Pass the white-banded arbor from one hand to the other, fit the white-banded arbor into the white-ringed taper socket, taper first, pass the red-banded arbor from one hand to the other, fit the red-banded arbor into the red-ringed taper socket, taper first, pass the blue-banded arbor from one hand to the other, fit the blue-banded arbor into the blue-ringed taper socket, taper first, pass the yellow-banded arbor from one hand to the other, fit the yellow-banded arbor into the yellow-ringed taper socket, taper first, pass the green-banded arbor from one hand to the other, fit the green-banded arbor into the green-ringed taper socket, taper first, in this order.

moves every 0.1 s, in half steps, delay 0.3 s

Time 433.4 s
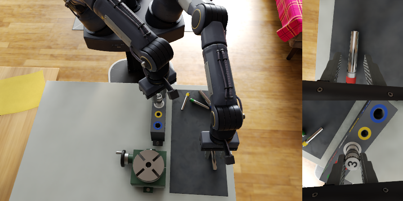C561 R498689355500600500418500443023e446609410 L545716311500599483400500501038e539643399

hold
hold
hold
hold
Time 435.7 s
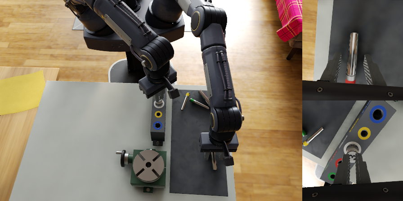C561 R499686354500600500418500443009e446609410 L544717311500598483400500501038e539644398

R498518502
L500500502
hold
hold
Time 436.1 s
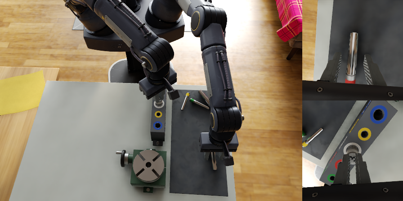C561 R499688354500600499418500443009e446610410 L544717311500598483400500501038e539644398

R498518502500500500500
hold
hold
R498524502
R498530502
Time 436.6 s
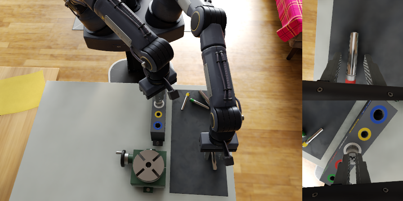C561 R499688354500600500418500443009e446610410 L544717311500598483400500501038e539645398

hold
R498528502
R498512502
R498494502500500500524
R498490502
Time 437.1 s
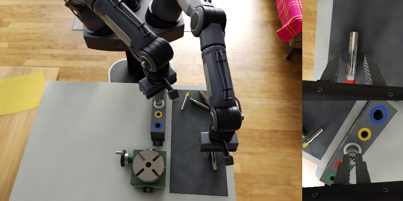C561 R499688354501600499418500443009e446610410 L544717311500598483400500501038e539645398

hold
hold
hold
R500498502
